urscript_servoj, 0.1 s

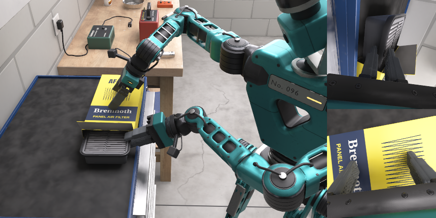R joints 86 110 -84 134 -119 80 72, 322 -496 78, 39 -39 -83, -71 -71 0, 94. L joints 70 -19 -94 83 8 -60 -14, 402 -318 51, 64 -66 -40, 29 -27 92, 19. Torso joints 229. Camera 823 258 698, -55 -57 -60, -72 69 0
servoj([1.5012, 1.9229, -1.4588, 2.3464, -2.0783, 1.3881, 1.2593]) # right
rq_move(0) # right
servoj([1.2156, -0.3229, -1.6370, 1.4543, 0.1436, -1.0444, -0.2469]) # left
rq_move(205) # left
set_torso([0.229])

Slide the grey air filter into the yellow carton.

servoj([1.4981, 1.9212, -1.4658, 2.3433, -2.0739, 1.3833, 1.2577]) # right
servoj([1.2157, -0.3038, -1.6358, 1.5003, 0.1432, -1.0715, -0.2441]) # left
rq_move(178) # left
